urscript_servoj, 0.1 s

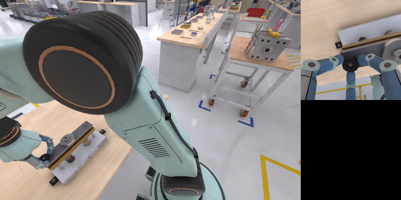R joints -20 10 98 -3 62 162, 427 153 1022, 0 1 -100, -78 -63 -1, 30, tips 0 -24 147, 20 11 147, -19 11 146. Torso joints 216. Base. Head -66 45. Camera 8 135 1467, 29 -65 -70, -92 -40 0
servoj([-0.3472, 0.1784, 1.7057, -0.0604, 1.0858, 2.8339])
rq_move(201)
set_thumb([0.000, -0.024, 0.147])
set_index([0.020, 0.011, 0.147])
set_middle([-0.019, 0.011, 0.146])
set_torso([0.216])
set_base([0.000, 0.000, 0.0000])
set_head([-1.1560, 0.7768])

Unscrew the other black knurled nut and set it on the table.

servoj([-0.3467, 0.1787, 1.7049, -0.0590, 1.0874, 2.6364])
rq_move(224)
set_thumb([0.000, -0.016, 0.143])
set_index([0.010, 0.006, 0.142])
set_middle([-0.010, 0.005, 0.141])
set_base([0.000, 0.000, 0.0001])
